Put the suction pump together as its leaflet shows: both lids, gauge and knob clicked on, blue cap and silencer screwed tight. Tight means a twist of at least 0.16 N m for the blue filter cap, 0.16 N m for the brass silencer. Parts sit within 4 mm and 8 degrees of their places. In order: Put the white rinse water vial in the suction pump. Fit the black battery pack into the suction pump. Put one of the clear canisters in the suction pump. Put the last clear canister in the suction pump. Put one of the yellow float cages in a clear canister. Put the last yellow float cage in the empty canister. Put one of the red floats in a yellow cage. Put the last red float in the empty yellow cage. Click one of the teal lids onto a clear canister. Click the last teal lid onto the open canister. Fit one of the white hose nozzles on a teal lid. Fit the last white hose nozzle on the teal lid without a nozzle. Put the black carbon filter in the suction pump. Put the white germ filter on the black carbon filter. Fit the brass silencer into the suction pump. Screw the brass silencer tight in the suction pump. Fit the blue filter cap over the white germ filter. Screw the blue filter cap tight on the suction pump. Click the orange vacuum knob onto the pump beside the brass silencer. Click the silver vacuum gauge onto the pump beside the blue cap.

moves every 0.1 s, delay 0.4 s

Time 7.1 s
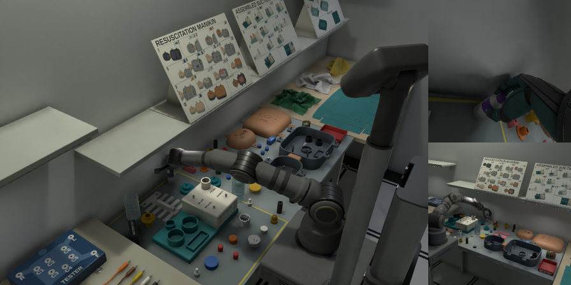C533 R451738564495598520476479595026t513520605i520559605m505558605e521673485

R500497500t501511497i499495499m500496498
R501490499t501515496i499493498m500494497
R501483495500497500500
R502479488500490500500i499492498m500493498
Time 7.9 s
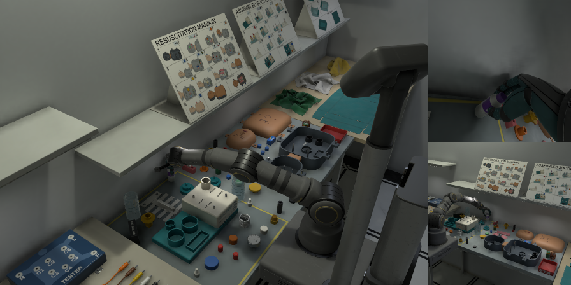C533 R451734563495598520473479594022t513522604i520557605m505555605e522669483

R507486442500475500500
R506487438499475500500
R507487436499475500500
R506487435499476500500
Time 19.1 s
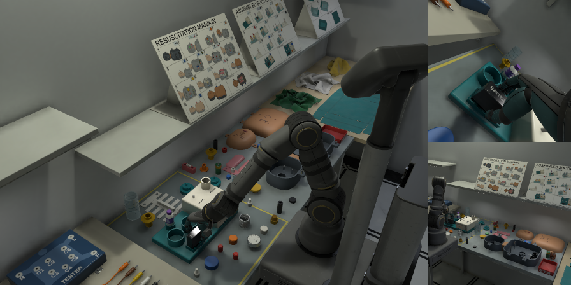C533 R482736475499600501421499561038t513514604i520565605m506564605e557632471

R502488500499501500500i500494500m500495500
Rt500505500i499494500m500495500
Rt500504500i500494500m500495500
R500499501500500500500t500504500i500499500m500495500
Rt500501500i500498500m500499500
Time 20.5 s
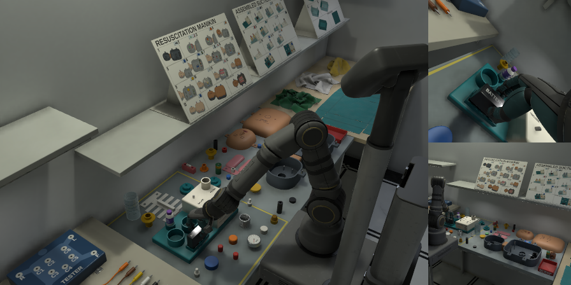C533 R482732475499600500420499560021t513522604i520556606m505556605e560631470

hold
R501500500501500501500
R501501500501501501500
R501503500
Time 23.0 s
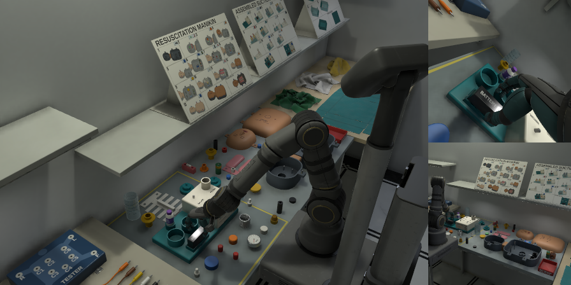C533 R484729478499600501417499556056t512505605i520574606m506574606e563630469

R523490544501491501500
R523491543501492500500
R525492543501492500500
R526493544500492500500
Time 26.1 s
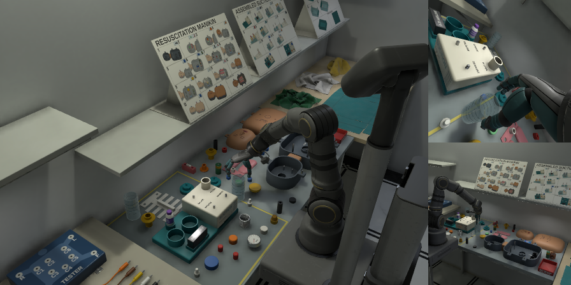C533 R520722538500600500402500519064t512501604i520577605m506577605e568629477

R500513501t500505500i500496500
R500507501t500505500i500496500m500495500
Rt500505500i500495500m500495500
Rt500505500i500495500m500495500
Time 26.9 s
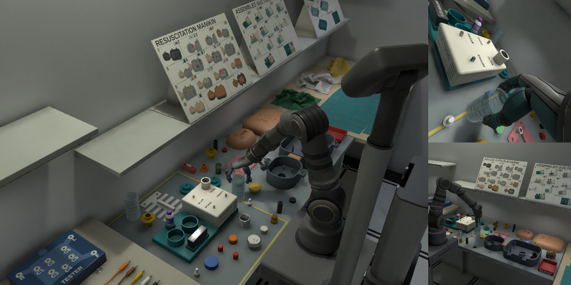C533 R520730538500600500402500519050t513508604i520570605m506570605e563631480

R499483500t501515499i499496500m500493499
R496466498t501515498i500494499m500493498
R491449494t500515498i500492499m500492498
R484438487t500514498
R476435479
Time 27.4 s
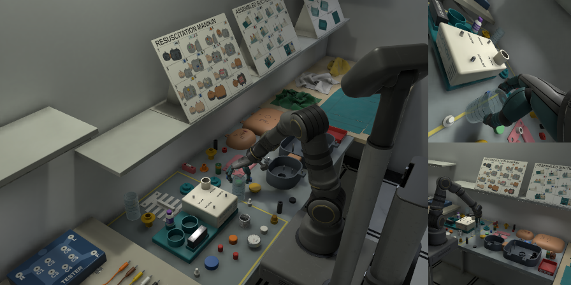C533 R520729538500600500402500519047t513509605i520568606m506568605e564631479

R467441470
R459452461
R454465453
R450477448
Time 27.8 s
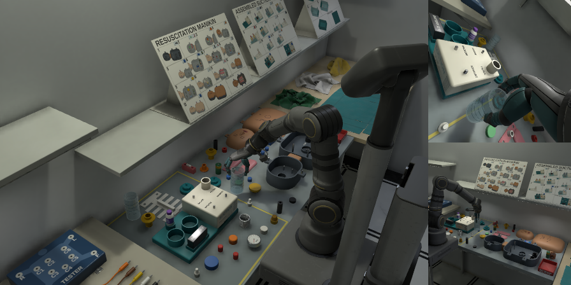C533 R517714536500600501402500518045t513510604i521568605m506568605e576628473

R448488445
R447498444
R448507444
R449516445
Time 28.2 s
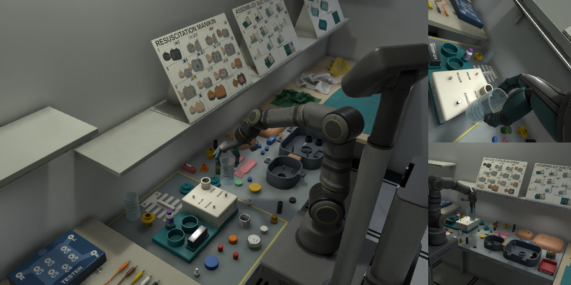C533 R504699524500600501402500518045t512510604i521567605m506568605e584627469

R454527450
R461538458
R472541470
R484536483
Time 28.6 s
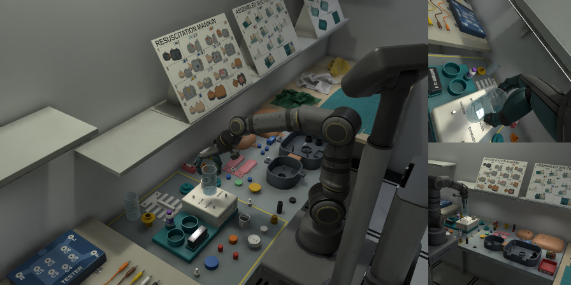C533 R488698506500600501402500519045t512510604i521567605m506568605e578627469

R493526493
hold
R500506501
hold
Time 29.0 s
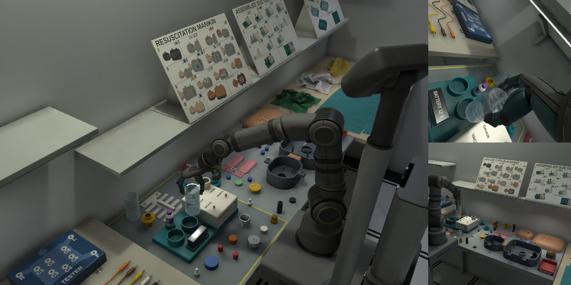C533 R476709493500600501402500519045t512510604i521567605m506568605e568628468

hold
hold
hold
hold
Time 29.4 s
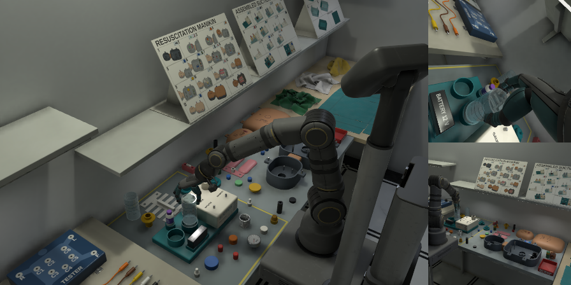C533 R475714492500600500402500519045t512510604i521567605m506568605e566629469

Rt502515499m499492499
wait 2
R500500502499500500500
R499502502
R499505502
R499508501
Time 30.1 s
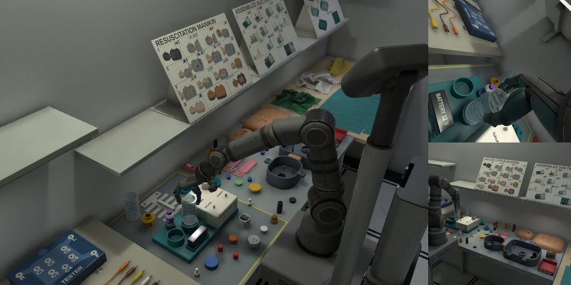C533 R475714492500600500402500519045t513509605i521567605m505568605e566629469

R500512501
R501515501t500515498
R500517501
R500518500t500511499i499495500m500495499
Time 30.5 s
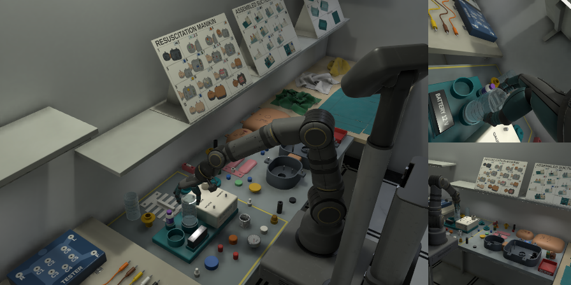C533 R474715492500600500402500518045t514509605i521567605m505568605e565629469

R500515500t500504500i500498500m500498500
R501511500t500499500i500501500m500501500
R501506501t500499500i500501500m500501500
Rt500498500i500502500m500502500
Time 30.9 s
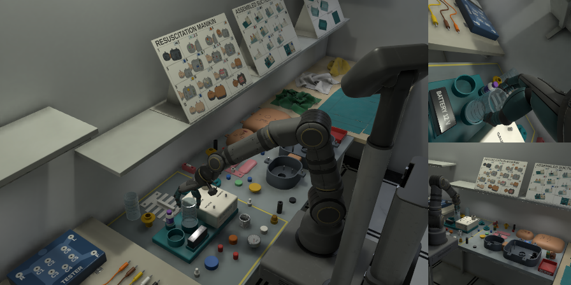C533 R474720492500600500402500519045t513510605i521567605m505568605e562630470

Rt500498500i500502500m500502500
R500500501t500495500i500506500m500506500
Rt500494500i500508500m500508500
hold
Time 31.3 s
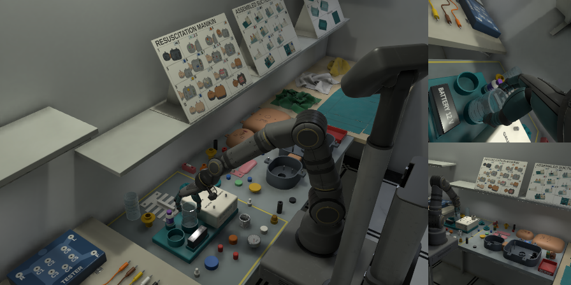C533 R475723492500600500402500519049t513508605i521569606m505569606e561630470

hold
R500491501
R499482501
R496473502500500501500i499500500
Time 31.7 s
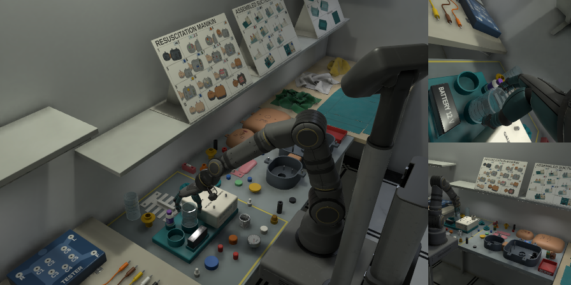C533 R475724492500600500402500519061t513503605i521576606m505576606e561630470

R490469505500500503500
R474473511501500507500
R458479517502500510500
R445492522502500512500
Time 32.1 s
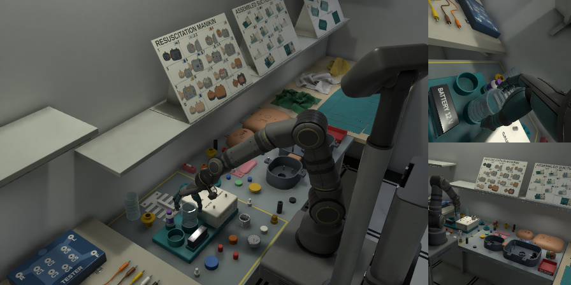C533 R474721492500600500402500519064t513501605i521578606m505578606e563630469

R439504524502500512500e456520517
R437513525502500511500
R436518525502500511500
R435520525502500511500
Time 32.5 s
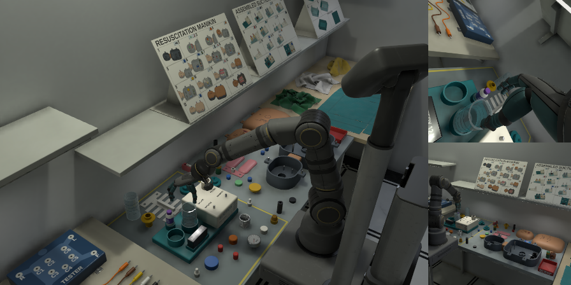C533 R466713496493600501402493518065t513501605i520578606m505578606e559631471

R436519525502500511500
R439517524502500510500
R444514522502500509500
R456510518
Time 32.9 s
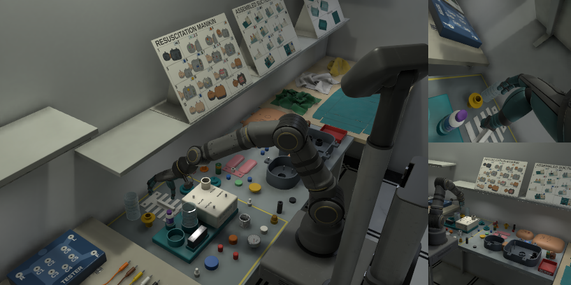C533 R446716503482598503403482518065t513501605i520578606m505578606e544640478

R468506513
R482503507
hold
hold
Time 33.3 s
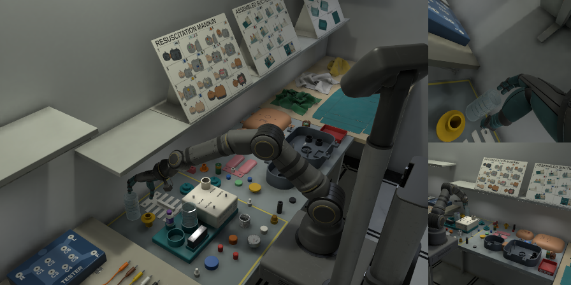C533 R427721511473596505406472517065t513501605i520578606m505578606e532654484

R500499500500500501500
hold
hold
R500499501
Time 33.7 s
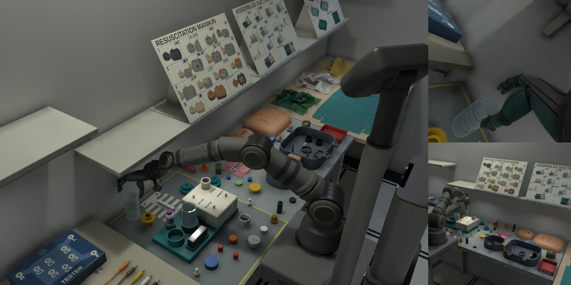C533 R420723513471595505406470517065t513501605i520578606m505578606e528658484

hold
hold
hold
R501506501500501500500
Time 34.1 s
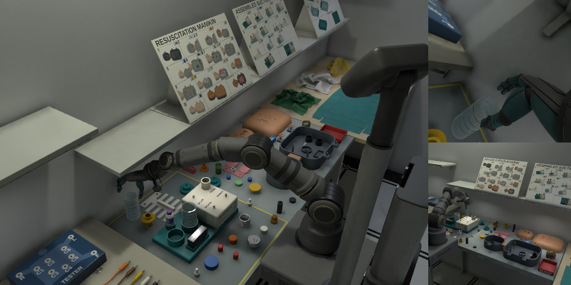C533 R420722513470595505406469517065t513501605i520578606m505578606e529658484

R501512501
R501518501
R500519500t500501500i500498500m500498500
R500516500t500504500i500496500m500496500
R500510500m500496500
R501506501i500496500m500495500
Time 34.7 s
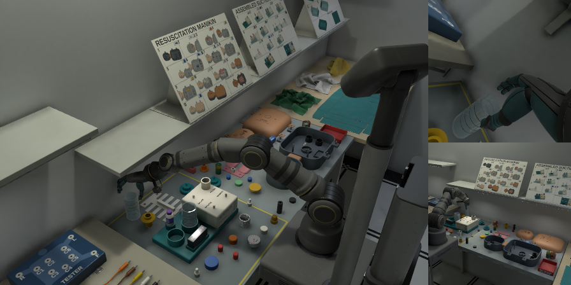C533 R420725513470595506406470518065t513501605i520578606m505578606e528659485

R501502501t499503500i500496500m500495500
Rt499503500i500496500m500495500
Rt500503500i500496500m500495500
Rt500503500i500496500m500495500
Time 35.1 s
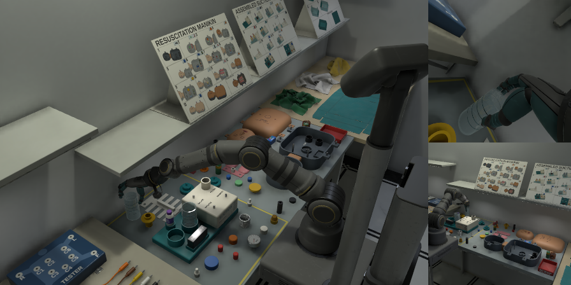C533 R420730513470595506406470518057t513504605i520574606m505574606e527661487

Rt500498500i500496500m500499500
R500495500t500504500i500499500m500498499
R500489498t500510500i500497500m500496499
R499480488500502500500t501516499i500496499m500494498
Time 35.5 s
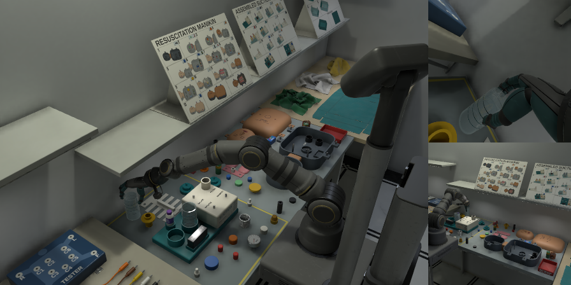C533 R420730513470595506406470518051t513506605i520570606m505569606e528661487

R497473471500506500500t501514499i500495500
R500470452500509500500t501514499i500493500m500492499
R508469441500512501500
R523470440500512501500i499493499
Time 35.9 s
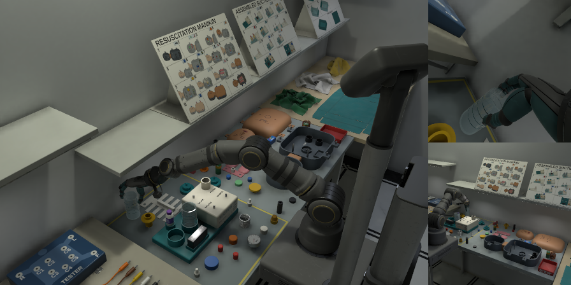C533 R420727512470595506407470518048t513507605i520569605m505568605e528660485

R540472446500512501500
R554475455500511501500
R564479464500511500500
R570483471500510500500
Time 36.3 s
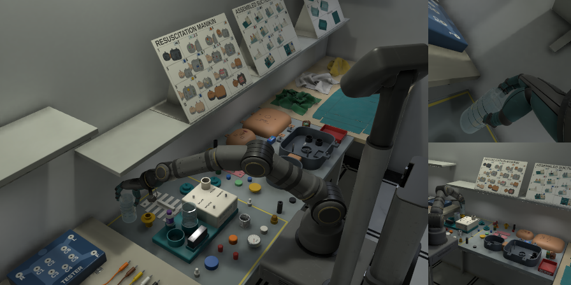C533 R421719496471595509409470528047t513508605i520568606m505567605e529653465

R573487476500510499500
R571493481500510499500
R565501486500510499500
R551508491500509499500
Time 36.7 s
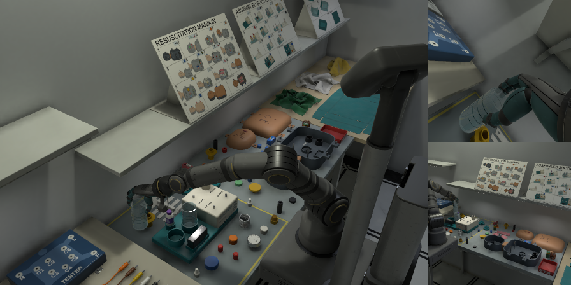C533 R439712483471595512413469538047t513507605i520568605m505567605e544643445

R533513496
R517513499
hold
hold
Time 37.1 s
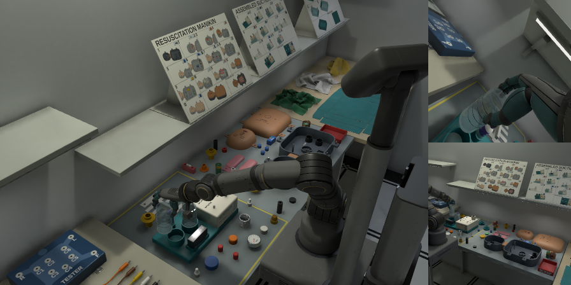C533 R461712477473595515418469547047t513507605i520568605m505567605e560640432

hold
hold
hold
R499501503499500498500
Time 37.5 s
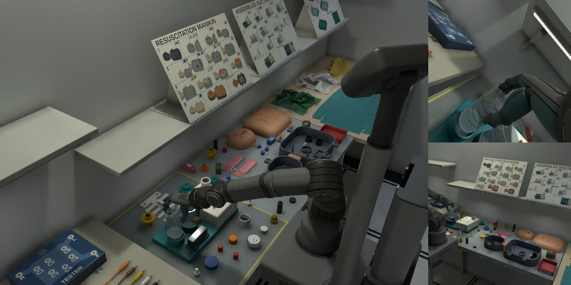C533 R464714476473595515418469549047t513507605i520568605m505567605e562641429

R498502504497500496500
R497505504t499514498
R498508503
R499512502
R500515501
R500517501
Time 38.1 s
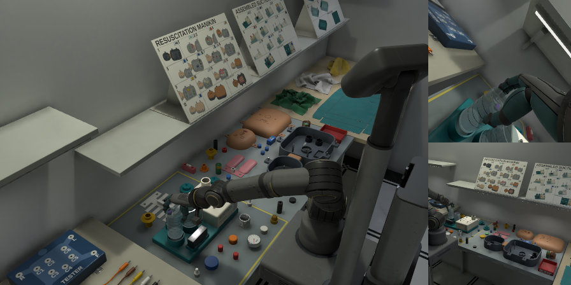C533 R464715477476596514418472549047t513507605i520568605m505567605e561641430

R500518501t501511500i500496500m500495499
R500515501t500504500i500499500m500498500
R501511501t500499500i500501500m500501500
R501506501t500499500i500501500m500501500
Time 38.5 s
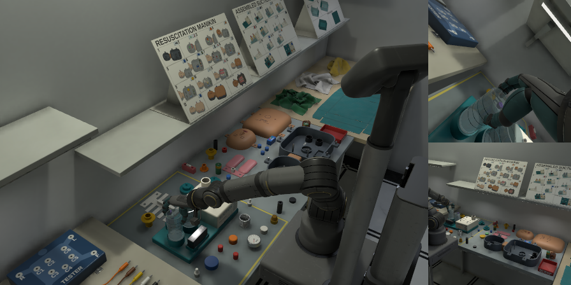C533 R463719477477596513417473549047t512507604i520568605m505567605e558641432

Rt500499500i500502500m500502500
Rt500498500i500503500m500503500
R500500501t500495500i500506500m500507500
Rt500494500i500507500m500508500
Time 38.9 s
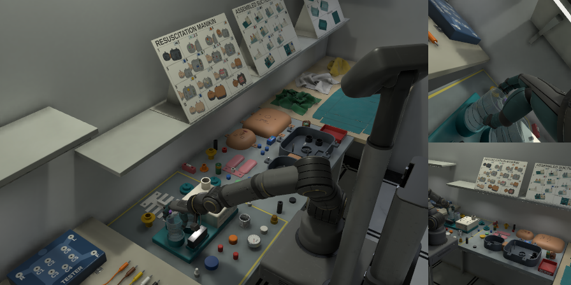C533 R463724477477596513417473550050t512505604i520569605m505568606e556641433

Rt501497500
Rt501500500
R500495501
R500487501
